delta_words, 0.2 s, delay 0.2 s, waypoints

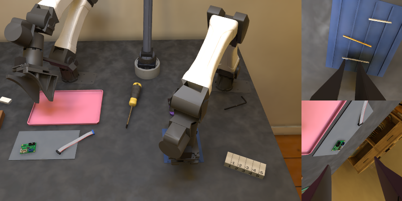R -334 627 612, 0 59 -81, 79 -50 -37, 75. L 84 706 482, 0 100 -1, 100 0 4, 22. Camera 1497, 0 72 69, 100 0 0

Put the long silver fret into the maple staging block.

R right 0 L right 3 down 12 away 2 tipaway 1 cw 1
